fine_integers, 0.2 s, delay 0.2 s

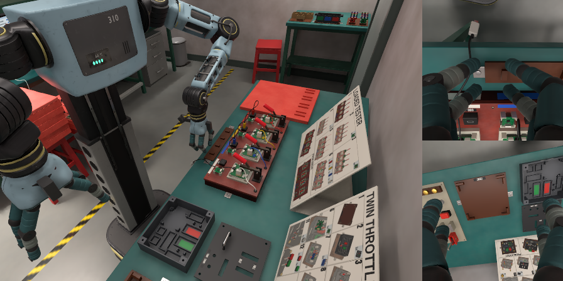R 418 -359 338, 0 0 -100, 0 100 0, 112, tips 19 -66 131, 19 66 131, -19 66 131, -19 -66 131. L 294 170 61, 5 2 -100, -17 99 1, 27, tips 18 22 131, 19 -22 131, -19 -22 131, -19 22 131. Base. Camera 787 -400 707, -48 60 -64, 81 59 -5
41835,-35944,33832,-2,-31390,-8,11170,1859,-6584,13116,1857,6569,13122,-1857,6569,13122,-1857,-6568,13122,29450,16967,6133,-2560,30748,275,2735,1836,2177,13078,1857,-2178,13096,-1857,-2160,13103,-1857,2152,13074,0,0,0

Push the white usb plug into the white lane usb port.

41759,-35971,33846,-4,-31396,-18,11170,1859,-6583,13116,1857,6567,13123,-1857,6567,13123,-1857,-6567,13123,28445,13533,5715,-2644,31961,22,2697,1834,2181,13074,1857,-2188,13091,-1857,-2159,13099,-1857,2140,13089,-3,4,1
